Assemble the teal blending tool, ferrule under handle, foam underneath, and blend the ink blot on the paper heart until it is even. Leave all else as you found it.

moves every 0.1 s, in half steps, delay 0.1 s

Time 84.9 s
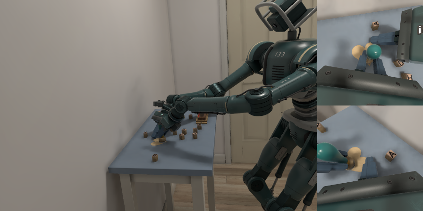C516 R480624553445566449428493569000e573593620 L492618544451575545568501573018e582570478

L471502490
L485502472500500500500
L508502471
L524504485
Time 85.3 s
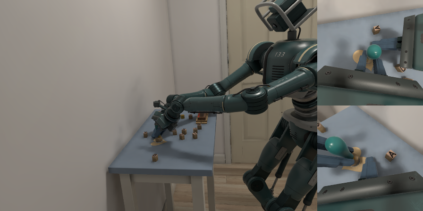C516 R480624553445566449428493569000e573593620 L489618543452575545569500573018e581570480

L527504507
L511504527
L488502531
L472502513
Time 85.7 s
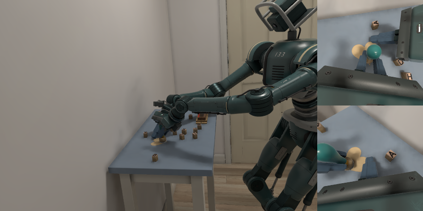C516 R480624553445566449428493569000e573593620 L493618545452575545568500573018e582570480

L469502490
L485502472
L508502471
L524504487
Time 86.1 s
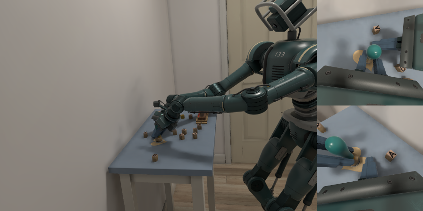C516 R480624553445566449428493569000e573593620 L489618543452575545569500573018e582570480

L527504509
L511504527
L489504529
L472502513
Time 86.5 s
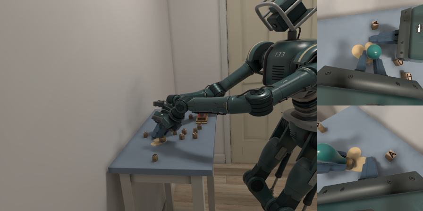C516 R480624553445566449428493569000e573593620 L493618545452575545568500573018e582570480

L469502490
L485502472
L508502471
L524504485
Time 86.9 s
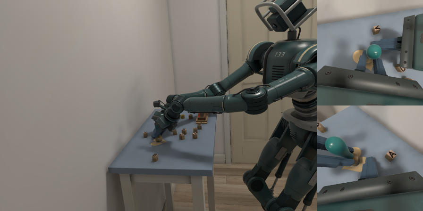C516 R480624553445566449428493569000e573593620 L489618543452575545569500573018e582570480

L527504509
L511504527
L488504531
L472502513
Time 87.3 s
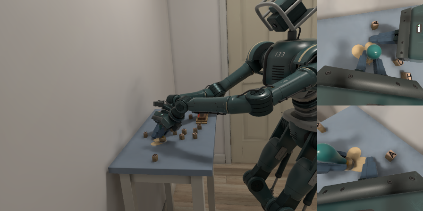C516 R480624553445566449428493569000e573593620 L493618544451575545568500573018e582570478

L469502490
L485502472
L508502471
L522504484
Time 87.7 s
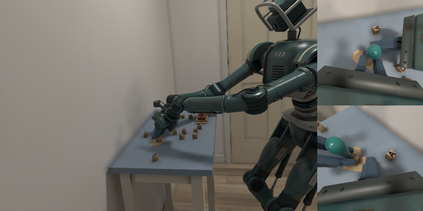C516 R480624553445566449428493569000e573593620 L489618544452575545569500573018e581570482

L527504509
L511504527
L489504529
L472502513
